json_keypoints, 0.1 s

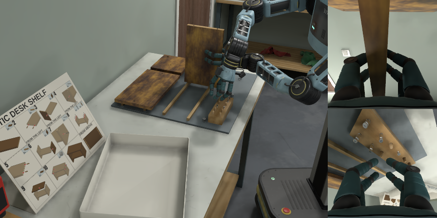R 530 73 90, 32 12 -94, -35 94 0, 15, tips 18 -16 131, 19 16 131, -19 16 131, -19 -16 131. L 548 -147 183, 91 -42 1, 42 91 0, 8, tips 19 8 130, 19 -16 131, -19 -16 131, -19 9 130. Base. Camera 800 1471 869, -3 -86 -52, -100 3 1
{"right": {"points": [491.5, 59.2, 203.1, 536.3, 56.5, 90.4, 524.0, 89.8, 90.3], "thumb": [18.1, -15.9, 131.1], "index": [18.6, 15.7, 131.0], "middle": [-18.6, 16.0, 130.8], "ring": [-18.6, -15.9, 130.8]}, "left": {"points": [438.9, -96.4, 182.3, 553.8, -133.8, 183.2, 541.8, -159.7, 183.1], "thumb": [18.5, 8.3, 129.6], "index": [18.6, -16.4, 130.5], "middle": [-18.6, -16.2, 130.6], "ring": [-18.6, 8.6, 130.0]}, "base": [0.0, 0.0, 0.000]}

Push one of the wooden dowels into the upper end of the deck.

{"right": {"points": [492.4, 58.2, 201.8, 537.3, 55.5, 89.2, 524.9, 89.1, 89.1], "thumb": [18.2, -16.0, 131.1], "index": [18.6, 16.4, 130.9], "middle": [-18.6, 16.4, 130.9], "ring": [-18.6, -15.4, 131.1]}, "left": {"points": [438.2, -95.7, 179.5, 551.3, -137.0, 180.0, 542.9, -155.1, 179.9], "thumb": [18.6, -22.7, 108.5], "index": [18.6, 31.6, 87.6], "middle": [-18.6, 30.9, 90.1], "ring": [-18.6, -33.4, 93.0]}}
